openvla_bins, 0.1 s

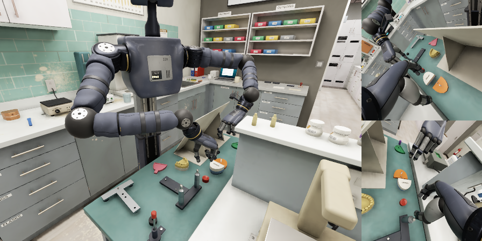R 101 159 704, -1 92 39, 96 -10 26, 39, tips 14 20 124, 23 73 125, 6 73 126, -10 40 66, -21 39 59. L 233 72 836, 0 93 37, 89 -17 43, 71, tips 15 -4 125, 24 -89 126, 6 -89 126, -10 -40 66, -21 -39 59. Base. Camera 566, 1 -92 -39

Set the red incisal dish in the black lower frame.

131 140 138 128 129 129 103 128 128 128 128 128 128 128 128 128 128 128 128 128 128 128 137 124 137 129 127 128 187 128 128 128 128 128 128 128 128 128 128 128 128 128 128 128 128 128 128
